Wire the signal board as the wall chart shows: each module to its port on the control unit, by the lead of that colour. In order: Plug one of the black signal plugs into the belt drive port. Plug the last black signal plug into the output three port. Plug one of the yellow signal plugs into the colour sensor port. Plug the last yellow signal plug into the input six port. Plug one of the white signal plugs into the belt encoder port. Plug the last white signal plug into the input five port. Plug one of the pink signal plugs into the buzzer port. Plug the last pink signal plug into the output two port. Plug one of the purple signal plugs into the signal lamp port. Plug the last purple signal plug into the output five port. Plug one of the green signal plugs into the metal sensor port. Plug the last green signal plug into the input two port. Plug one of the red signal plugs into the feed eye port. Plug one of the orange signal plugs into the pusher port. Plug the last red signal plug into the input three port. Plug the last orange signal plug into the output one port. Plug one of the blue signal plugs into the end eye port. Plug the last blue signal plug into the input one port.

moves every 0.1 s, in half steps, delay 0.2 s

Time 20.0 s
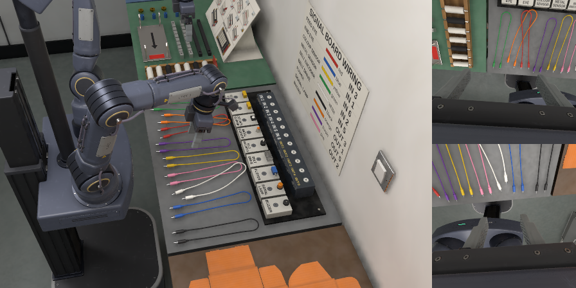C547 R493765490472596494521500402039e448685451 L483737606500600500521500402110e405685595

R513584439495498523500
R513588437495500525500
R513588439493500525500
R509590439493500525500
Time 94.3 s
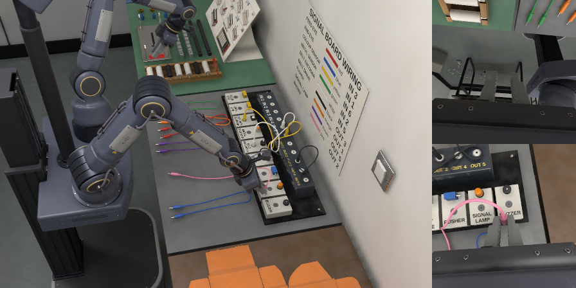C547 R554805479558581507514498401011e470697468 L449779627445583488521500402022e420692604

R530530494506508481500
R515522499503504488500
R504510499
R500502500500502498500
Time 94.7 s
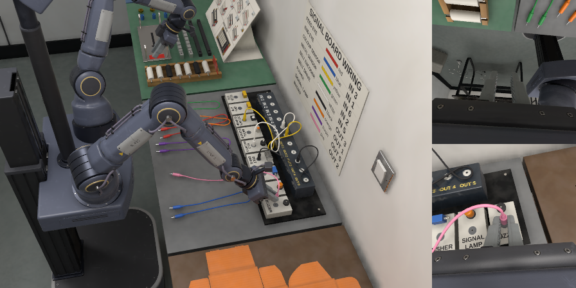C547 R562811477569572506509500400011e477703471 L449779627445583488521500402022e420692604

hold
hold
hold
hold
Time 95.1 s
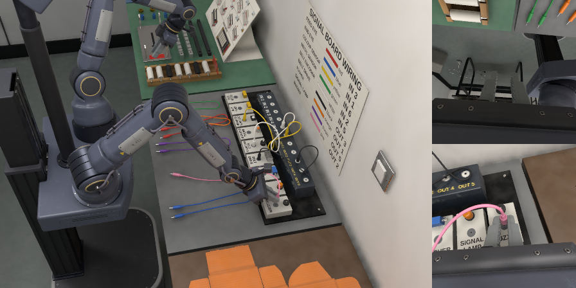C547 R562812478571571505508500400011e478705473 L449779627445583488521500402022e420692604

hold
R498500502
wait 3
R498508500
R500516500
R500520500
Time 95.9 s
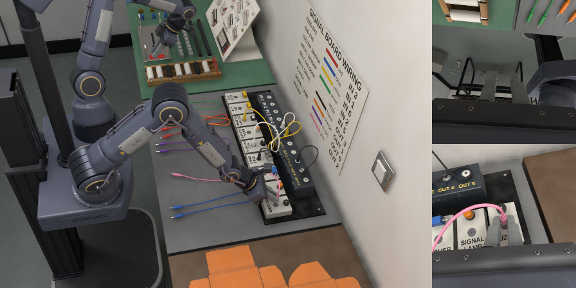C547 R562812478571571505508500400011e478705473 L449779627445583488521500402022e420692604

R498516498
hold
R498502500
hold
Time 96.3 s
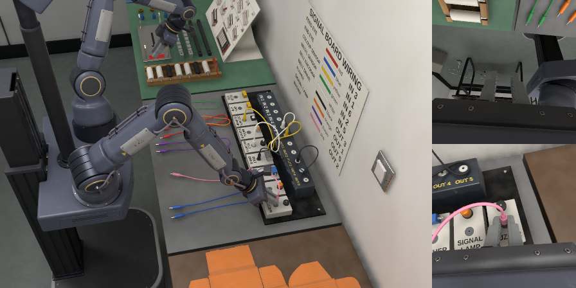C547 R562816478571571505508500400011e481707474 L449779627445583488521500402022e420692604

hold
R498510500
R498518500
R498522500
R498520500
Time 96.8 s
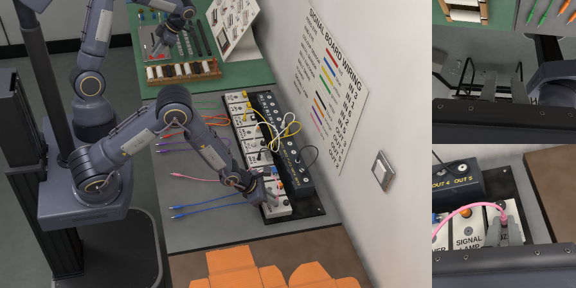C547 R562817478571570505508500400011e481708474 L449779627445583488521500402022e420692604

R498518500
hold
R498504500
R498496500
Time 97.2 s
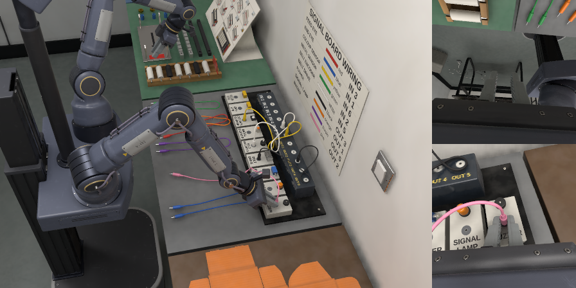C547 R562819478572569505508500400011e483710475 L449779627445583488521500402022e420692604

hold
hold
hold
hold
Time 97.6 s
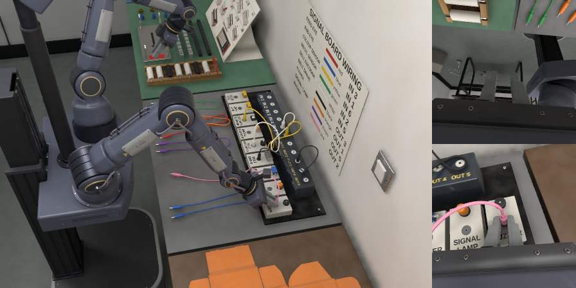C547 R562819478571571505508500400011e482709474 L449779627445583488521500402022e420692604

R498496500500500500514
R498496500500500500511
hold
hold
hold
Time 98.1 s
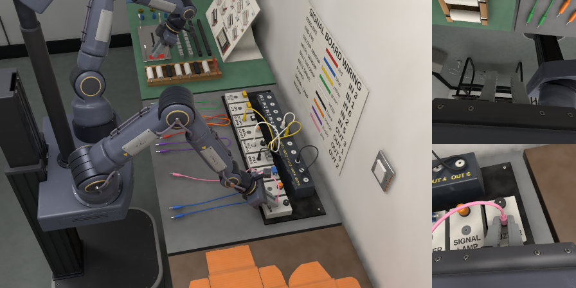C547 R562819478570571505508500400013e482709475 L449779627445583488521500402022e420692604

hold
R490492498501500504500
R478482499501500513500
R463472500501502523500
